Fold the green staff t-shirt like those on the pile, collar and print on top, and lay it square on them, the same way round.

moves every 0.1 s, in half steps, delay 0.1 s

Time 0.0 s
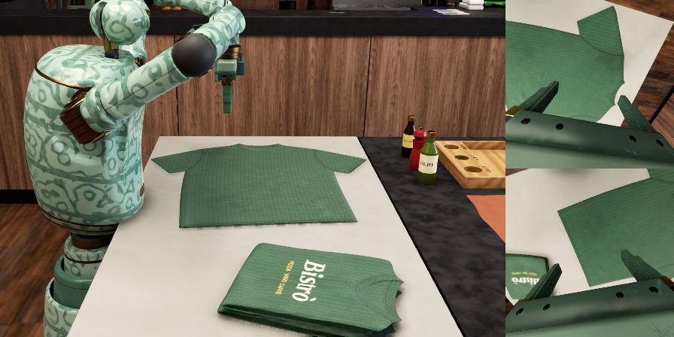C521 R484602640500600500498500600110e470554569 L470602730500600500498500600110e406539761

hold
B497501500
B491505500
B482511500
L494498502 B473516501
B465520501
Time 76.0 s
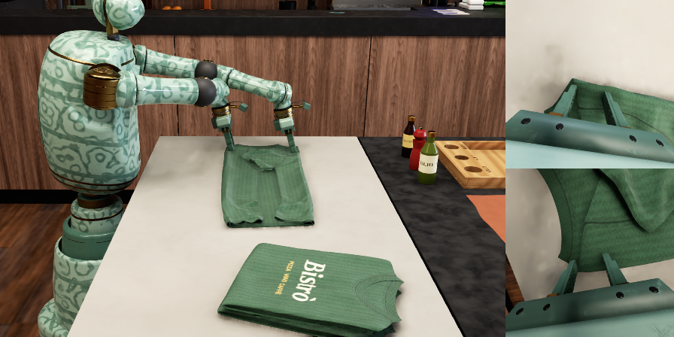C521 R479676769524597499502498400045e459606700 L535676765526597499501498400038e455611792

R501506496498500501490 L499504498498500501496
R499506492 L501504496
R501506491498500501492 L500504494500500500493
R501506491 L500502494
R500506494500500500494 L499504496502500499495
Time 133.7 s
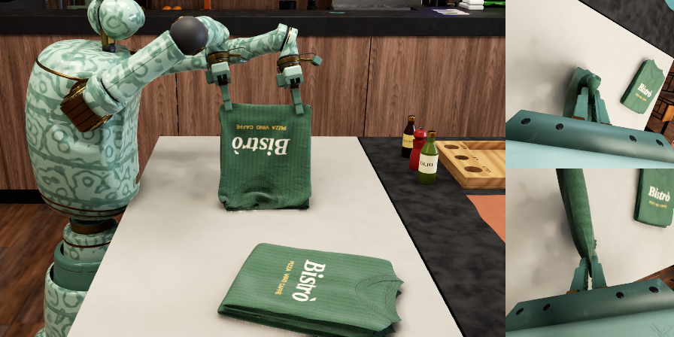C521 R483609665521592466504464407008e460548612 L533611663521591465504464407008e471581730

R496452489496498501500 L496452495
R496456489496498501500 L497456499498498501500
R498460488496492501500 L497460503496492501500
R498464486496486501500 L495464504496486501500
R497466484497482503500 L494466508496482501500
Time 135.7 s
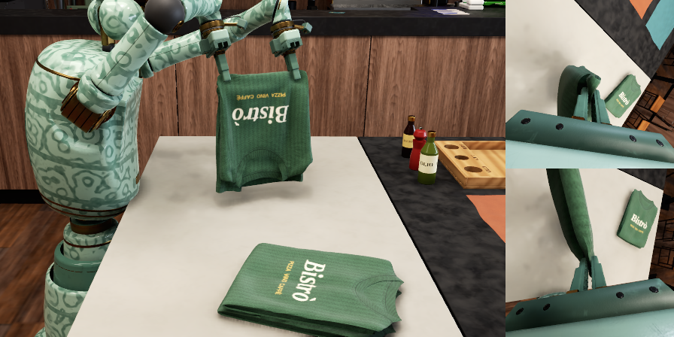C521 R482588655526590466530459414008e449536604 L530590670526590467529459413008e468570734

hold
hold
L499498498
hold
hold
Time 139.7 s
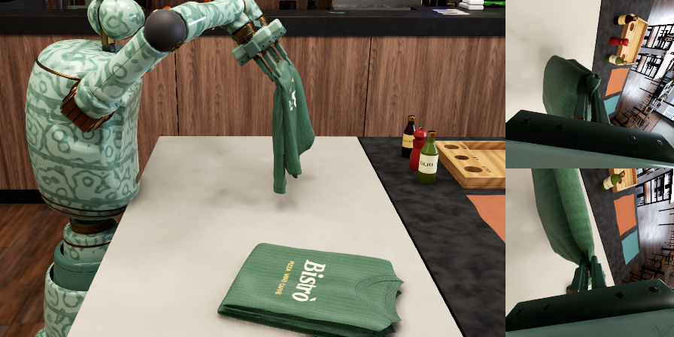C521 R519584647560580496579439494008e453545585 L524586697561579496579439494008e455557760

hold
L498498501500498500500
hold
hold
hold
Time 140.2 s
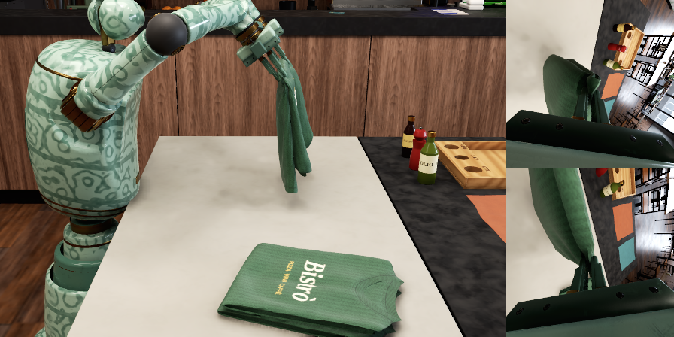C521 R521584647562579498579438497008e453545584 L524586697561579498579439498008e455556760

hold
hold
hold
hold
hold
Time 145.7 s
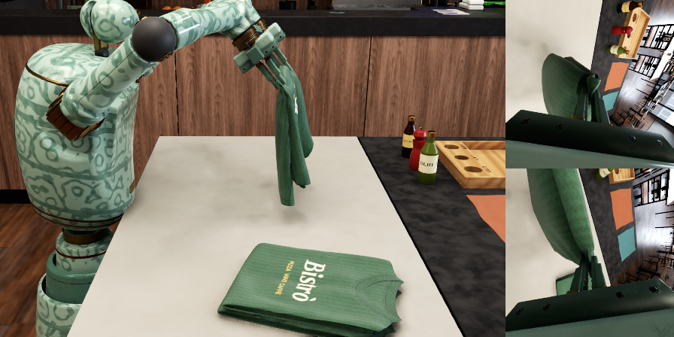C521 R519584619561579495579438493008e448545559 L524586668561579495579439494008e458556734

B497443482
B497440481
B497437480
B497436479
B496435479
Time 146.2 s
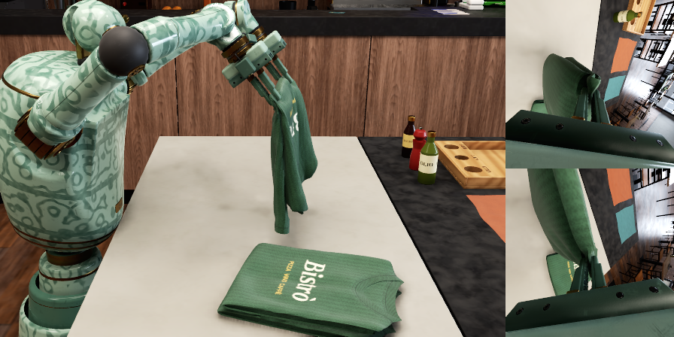C521 R514584577561579491578438488008e439545522 L523586626561579491578439488008e462556696

B496436480
B497437480
B497440481
B497444482
B497448483
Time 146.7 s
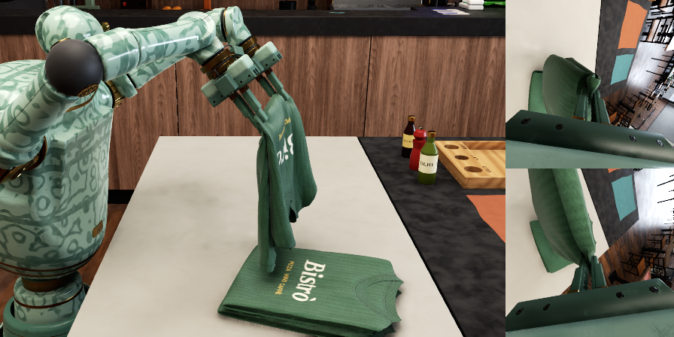C521 R506584535560579487577438482008e427545486 L518586583560579487577439483008e462556658

B498454485
B498459487
B499466490
B499473492
B499482494
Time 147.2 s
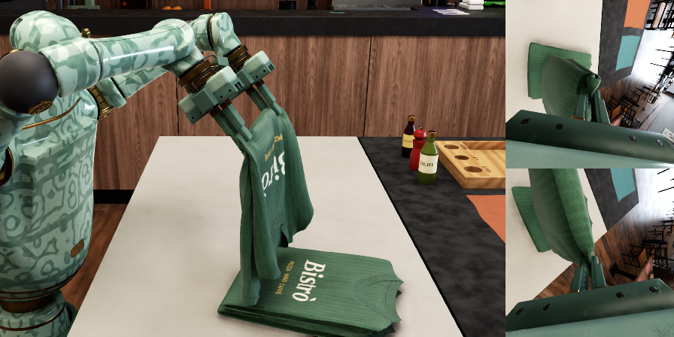C521 R499584509560579484576438479008e418545464 L513586557559579484576439479008e461556634

B499489496
hold
hold
hold
hold
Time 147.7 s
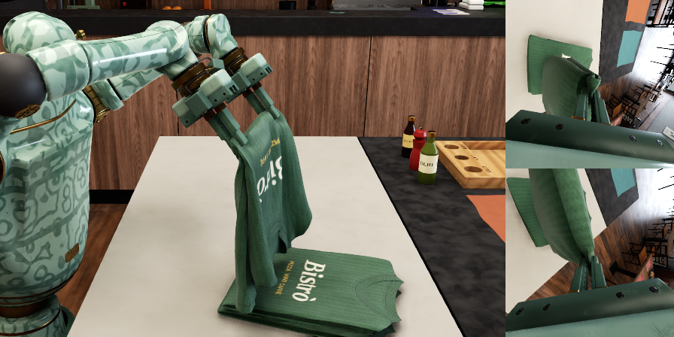C521 R498584506559579484576438479008e417545461 L513586554559579484576439479008e460556631

hold
hold
hold
hold
hold
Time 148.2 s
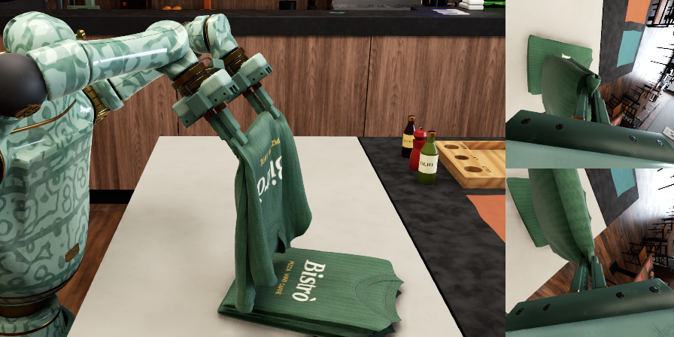C521 R498584506559579484576438479008e417545461 L513586553559579484576439479008e461556631

hold
hold
hold
hold
hold
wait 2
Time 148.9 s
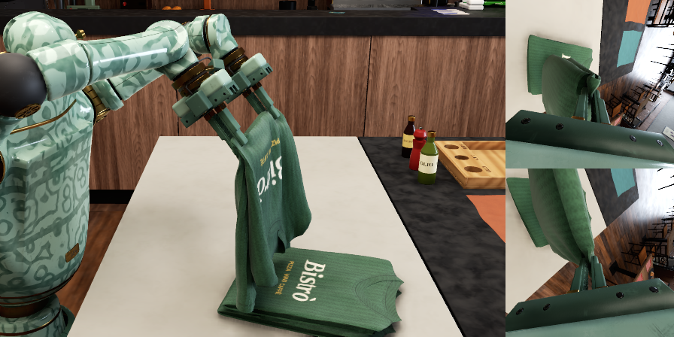C521 R498584506559579484576438479008e417545461 L513586553559579484576439479008e460556631

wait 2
B503499500
B507498500
B513497500
B517496500
B519496500
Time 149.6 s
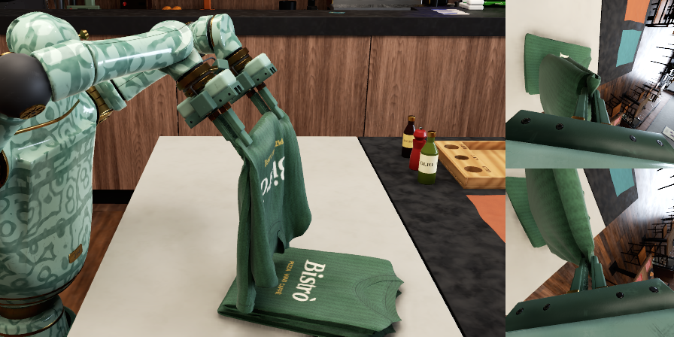C521 R502584504559579484576438479008e421545459 L517586551559579484576439479008e465556629

B519496500
B518496500
B515496500
B511497500
hold
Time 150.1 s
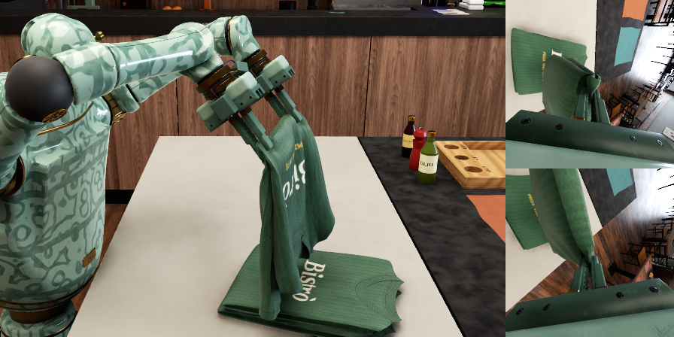C521 R510584500559579484576439479008e429545455 L525586547559579484576439479008e473556625

hold
hold
hold
hold
hold
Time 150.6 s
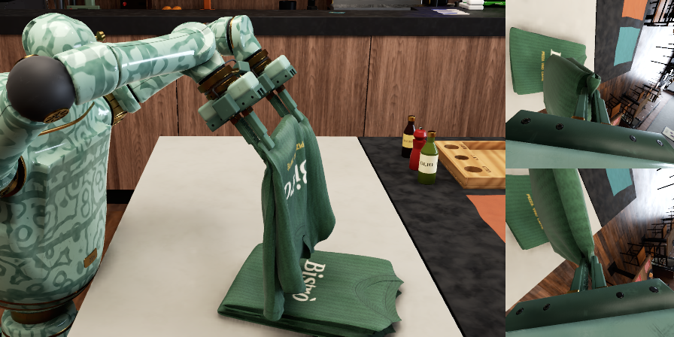C521 R510584500559579484576438479008e429545455 L525586547559579484576439479008e473556625

hold
hold
hold
hold
hold
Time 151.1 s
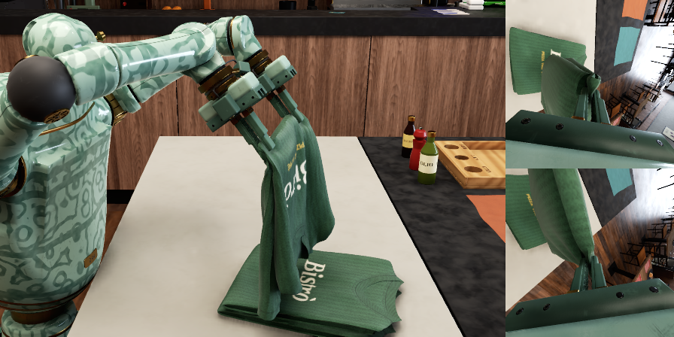C521 R510584500559579484576438479008e429545455 L525586547559579484576439479008e473556625

hold
R520496502499500496500 L518496503499500496500
R541496503498500492500 L537496505498500492500
R552498504497500490500 L548496505497500490500
R549498503497498490500 L546496506497498490500
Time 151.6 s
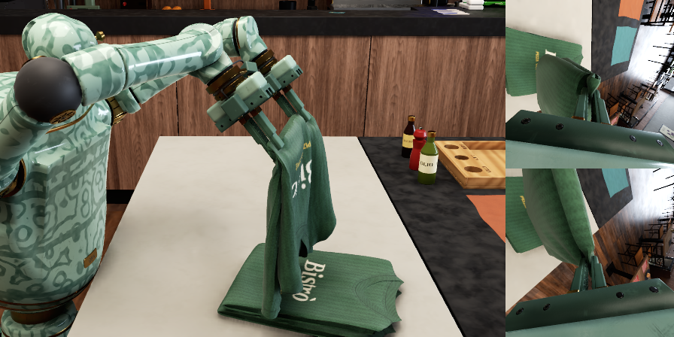C521 R517584500562576483573435479008e433546458 L531585548562576483574436480008e474558625

R547496502497498490500 L544494505499498490500
R547496502496500489500 L541494503498500488500
R547496502496500489500 L543496503496500489500
R545496502499500490500 L544496505496500489500
R543496503499498490500 L540494502497500490500
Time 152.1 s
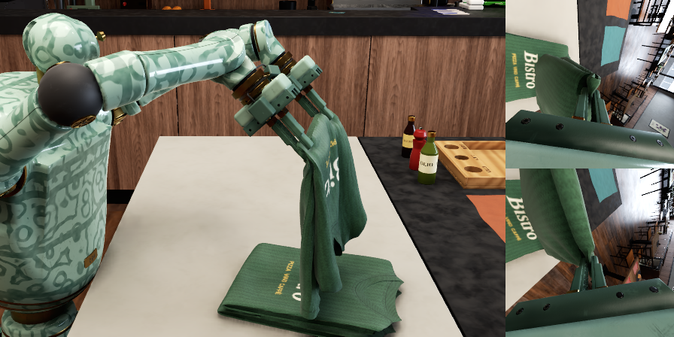C521 R530583501568570481568429482008e438550463 L543585549569570481568429482008e476562624

R542498501496500489500 L540494502497498490500
R540498502496500489500 L539496502496498489500
R540498502497500490500 L539498504498500488500
R540498502497498490500 L539496502498500488500
R540498500496498489500 L536496501497500490500
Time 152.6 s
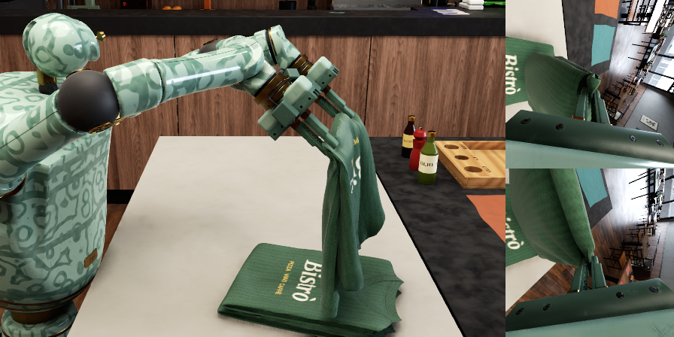C521 R541583501574564480562423484008e443553468 L554584549574564481562423484008e478566621

R538498500499500490500 L535496499497500490500
R535498499499500492500 L536498501498500492500
R535498499498500492500 L535500499498500492500
R535498497498500492500 L533498498498500492500
R534498495498500492500 L532498496499500492500
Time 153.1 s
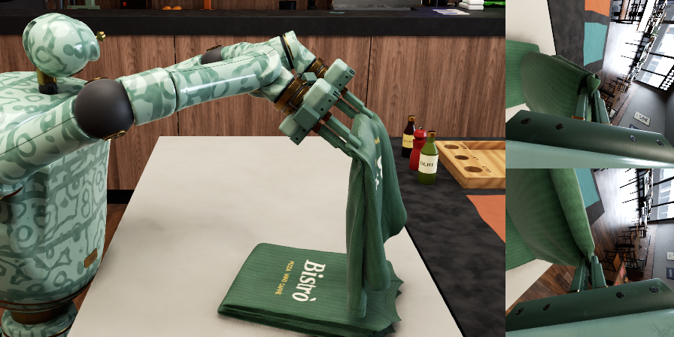C521 R551583501578559479557419485007e447558473 L564584549578559479557419485008e480569618

R534498493498500492500 L534498495499500492500
R534500493498500492500 L534498493498498492500
R533502491498500492500 L531498492498498492500
R532500490498500492500 L531498492498500492500
R530500490499500492500 L530498490498500492500
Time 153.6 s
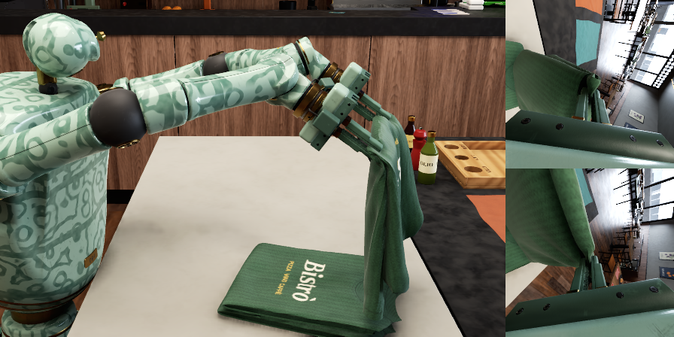C521 R560584499582554479552416487007e451563478 L573584547582554479552416486008e481572612

R530500490499500492500 L530500490498500492500
R530502488498500492500 L528500489498500492500
R527500487498500492500 L528500489498500492500
R527500487498500492500 L528498489499500492500
R527502485498502492500 L527500487499500492500
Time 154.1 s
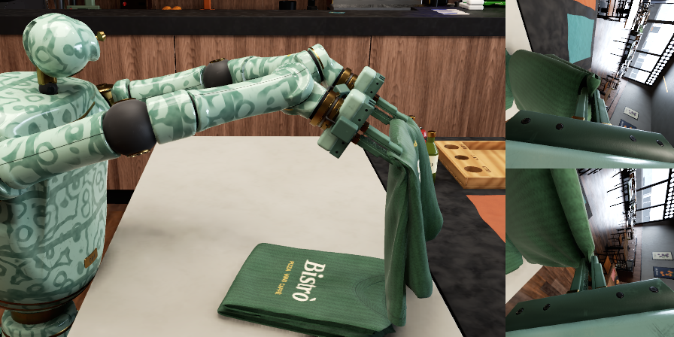C521 R568584496585548478547412488007e454569483 L581585544585549478547413488008e482575603

R525504488498502492500 L525500488498500492500
R514500491 L515500493
hold
hold
R498496501 L498496501
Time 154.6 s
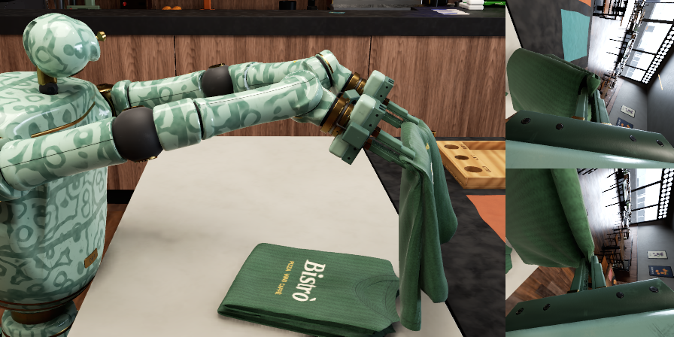C521 R572585494586546477544411488007e455572487 L584585542586546477544411489008e482576599

hold
hold
hold
hold
hold
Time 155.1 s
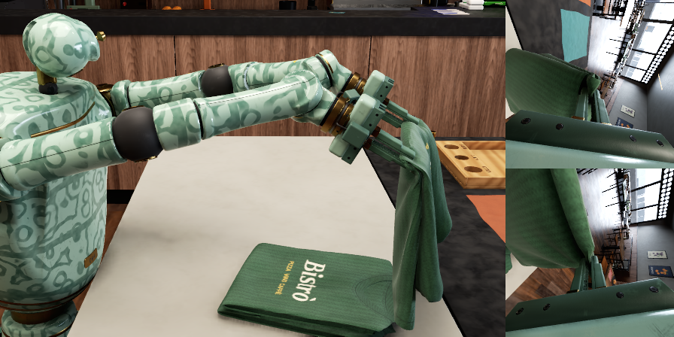C521 R572585494586546477544411488007e456572487 L585585542586546477544411489008e482576598

hold
hold
hold
hold
hold
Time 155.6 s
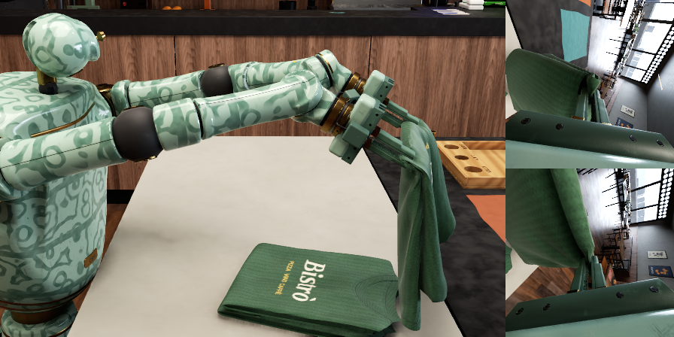C521 R572585494586546477544411488007e456572487 L585585542586546477544411489008e482576598

hold
hold
hold
hold
hold
hold
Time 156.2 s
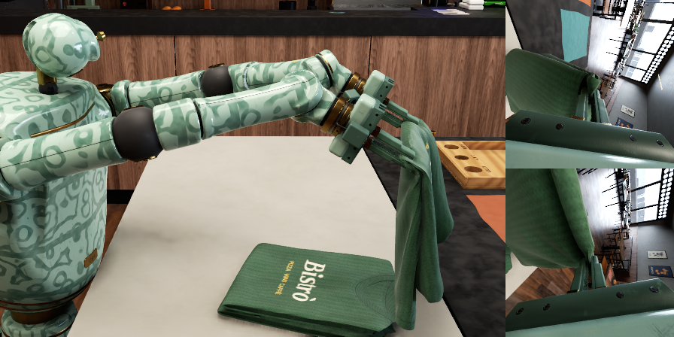C521 R572585494586546477544411488007e456572487 L585585542586546477544411489008e482576598

hold
hold
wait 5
R497510505500500500500 L497508505
R499520509 L497520509500500500500
R499524511501500502500 L499526511501500502500e503502516
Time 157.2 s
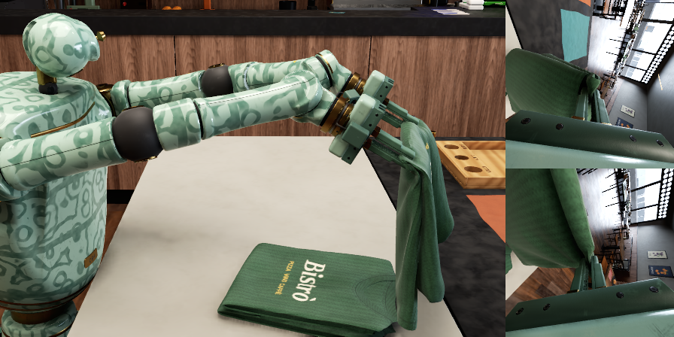C521 R572587494586546477544411488007e456572487 L584586543586546477544411489008e482577600

R497524511 L499524511e504502513
R497520509501500502500 L497518511501500502500
R497518509501500502500 L497518509501500502500
R497516511 L497518511501500502500
R497514509499500503500 L497514509501500502500
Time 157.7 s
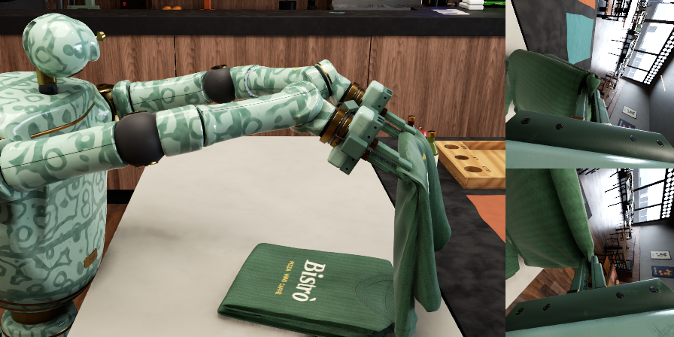C521 R572593497585548478546412488007e456574487 L584593545585548478546412488008e483578604

R494510506499500504500 L494510508501500504500
R488508508502500506500 L490506508502500506500
R482506508502500506500 L481504506502500506500
R477504506502500506500 L475502506502500506500
R470502504502500508500 L471504507502500506500
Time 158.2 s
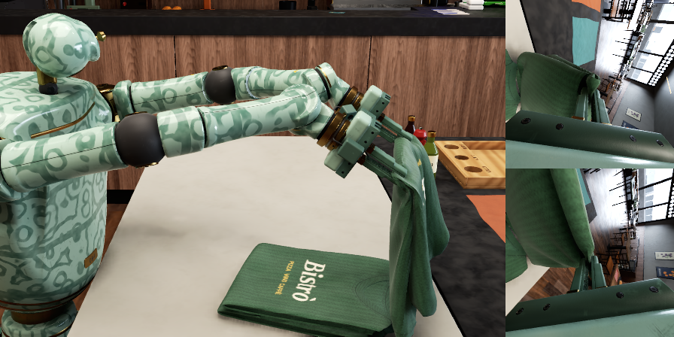C521 R569596499583552478550414487007e456573485 L582596547583552478550414487008e483578608

R468502504502500508500 L468504506502500506500
R466506505501500508500 L466506505502500508500
R468506506500500506500 L468506506501500508500
R468510506502500508500 L470510505501500508500
R470512505503500510500 L472512505502500508500
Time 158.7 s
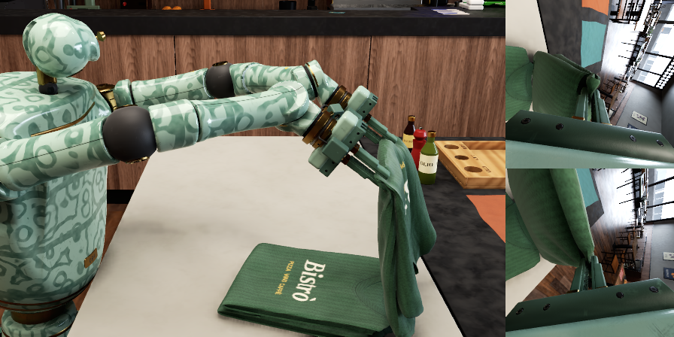C521 R561598500579557479555418486007e453568478 L574598549579557479555418486008e483577614

R470516505503500510500 L470516505503500510500
R472518505503500510500 L470518505503500510500
R470520505501500510500 L470520505501500510500
R468520506501500510500 L470522505501500510500
R468522506503500510500 L471522507503500510500e497496516
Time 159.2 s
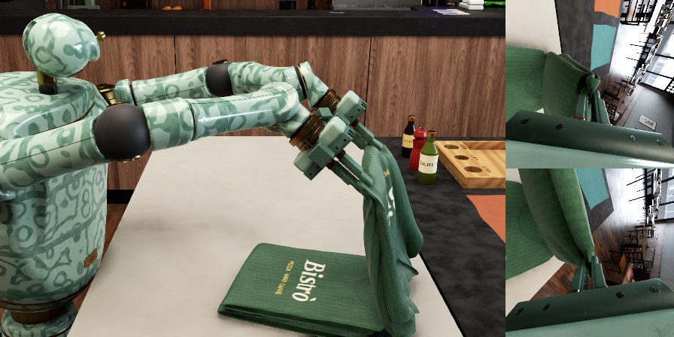C521 R554603502574564480562423484007e452567474 L567603550574564480562423484008e482578619

R470522505502500508500 L470522505503500510500e497492511
R470524505502500508500 L470522505503500510500
R470524505501500510500 L470524505502500508500
R470524505501500510500 L470526505501500508500
R468526506502500508500 L470526505501500508500
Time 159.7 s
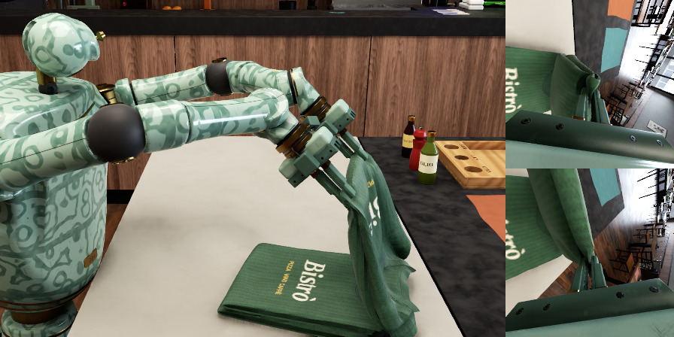C521 R547609503569570482568429483007e450566470 L559609551569570482568428482008e482577622

R470526505502500508500 L470524505502500508500
R470526505502500508500 L470526505502500508500
R470528505501500508500 L471528507503500510500
R470528505501500508500 L471530507503500510500
R470530505503500510500 L470528505502500508500
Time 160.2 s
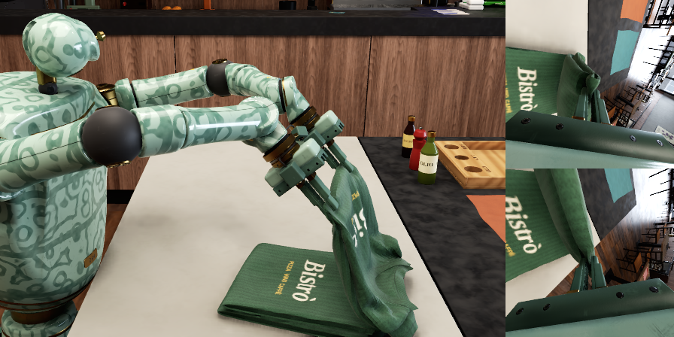C521 R539617505564575483573434481007e450567467 L552617553564575483573434481008e481579626

R470530505503500510500 L470530505502500508500
R470530505502500508500 L470530505501500508500
R473528507501500508500 L472530505501500508500
R480518504 L482518504
L492506501
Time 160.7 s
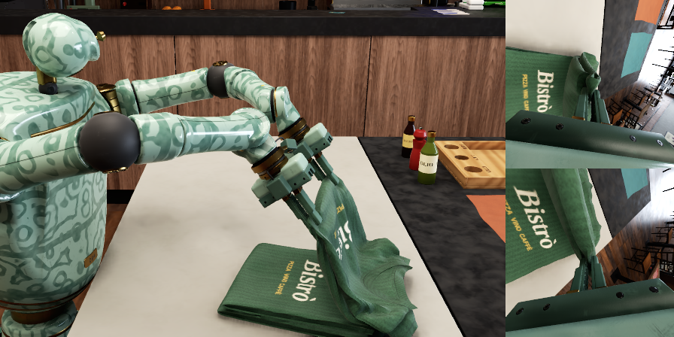C521 R532625506558580485577440480007e449568464 L545625554559579484577439480007e481581628

hold
L498498501
L499498503501500502500
hold
hold
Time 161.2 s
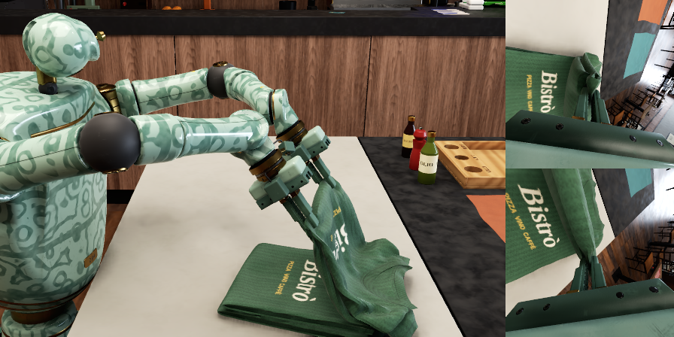C521 R532625506558580484577440480007e449568464 L545625555558580485577440480007e481581628

L499498498
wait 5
L498498501
hold
hold
R486506502501500502500 L484504503501500502500
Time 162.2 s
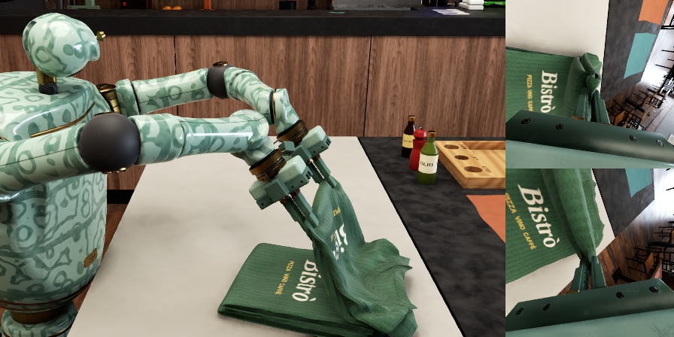C521 R532625506558580484577440480007e449568464 L545625555558580485577440480007e481581628

R472514503502500506500 L472512505501500504500
R464518505502500508500 L466518505502500506500
R464518505502500508500 L466520505502500508500
R466520505502500506500 L466522505502500508500
R468522504502500506500 L466522505502500508500
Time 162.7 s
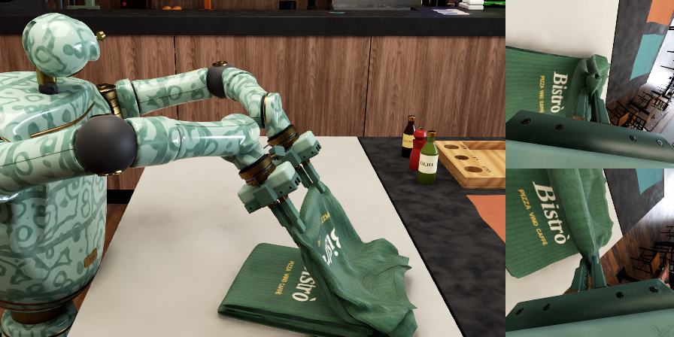C521 R524630507554583486580444479007e448568461 L537630556554583486580444479007e481581631

R468524506502500508500 L468524504501500508500
R468526506501500508500 L468526506500500506500
R468528506501500508500 L468528506502500508500
R470528504502500508500 L470528505502500508500
R470530504502500508500 L470530505502500508500
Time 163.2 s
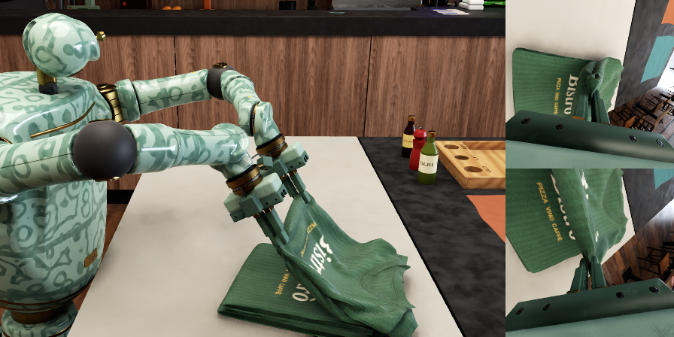C521 R516637509549586487584450478007e448570459 L529637557549586487584450478007e480583633

R470532505502500508500 L470534505502500508500
R469536508501500508500 L469536508502500508500e499506504
R469540508502500508500 L468540506502500508500e499508504
R470540505502500506500 L470540505502500508500e501510502
R472540505502500506500 L472540505501500508500
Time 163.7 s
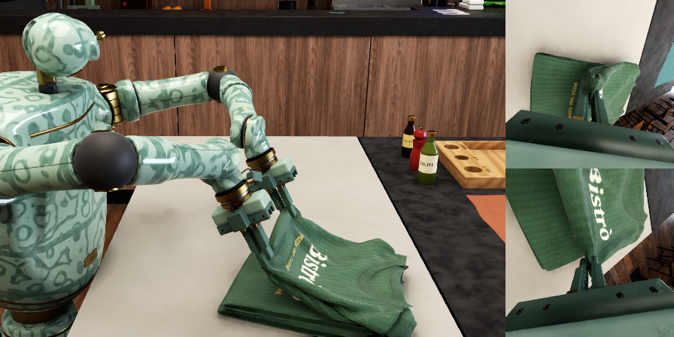C521 R509647510543589489587455478007e449574458 L521647559543590489587456477007e480586634

R477538506501500508500 L477538506501500508500
R478534505502500508500 L478534505502500506500
R480530504502500508500 L480532504502500506500
R482526504 L482528504502500506500
R484526503502500506500 L487524504502500506500
